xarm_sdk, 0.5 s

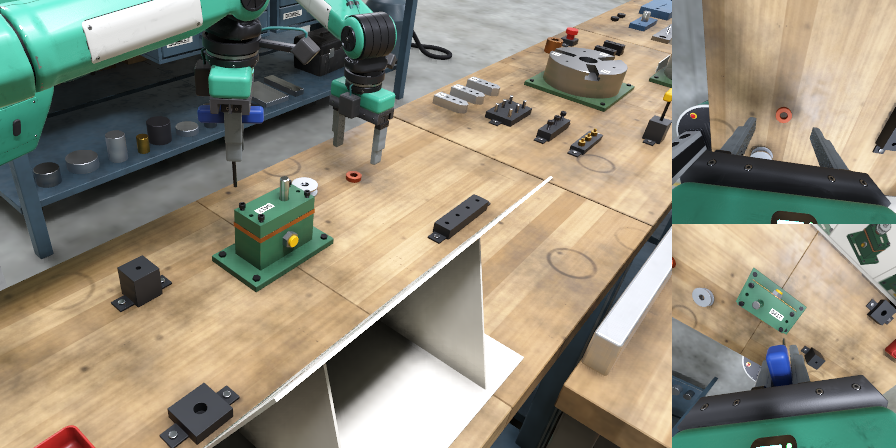R 565 97 198, 0 0 -100, 52 -85 0, 17. L 604 419 67, 0 0 -100, 97 -23 0, 80. Camera 985 -468 580, -34 74 -58, 88 46 7
right.set_servo_cartesian([565.0, 97.4, 198.3, 179.9, 0.2, 31.6])
right.set_gripper_position(135)
left.set_servo_cartesian([604.2, 419.0, 67.0, 179.8, 0.0, 76.4])
left.set_gripper_position(618)

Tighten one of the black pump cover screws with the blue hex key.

right.set_servo_cartesian([569.1, 105.3, 199.8, 179.8, 0.2, 38.9])
right.set_gripper_position(0)
left.set_servo_cartesian([603.9, 418.7, 66.9, 179.8, 0.0, 76.4])
